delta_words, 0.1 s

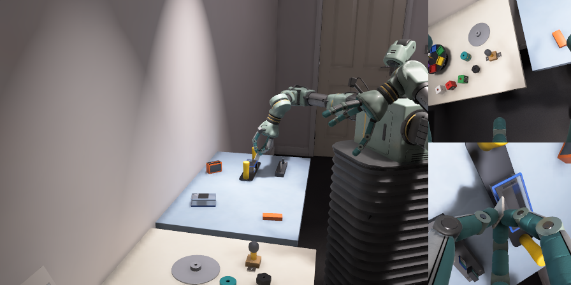R 200 570 1740, -35 93 6, -35 -19 92, 3, tips 0 -10 146, 7 6 145, -7 6 146. L 358 306 1131, -77 63 4, 7 2 100, 142, tips 0 82 147, 71 -41 147, -71 -41 147. Base. Camera 1483, 0 29 96, 100 1 0

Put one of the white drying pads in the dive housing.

R left 17 up 5 away 2 tipnear 5 cw 11 tipright 5 close 3t500504498i497497498m503497498 L right 0 tipaway 0 B500500500
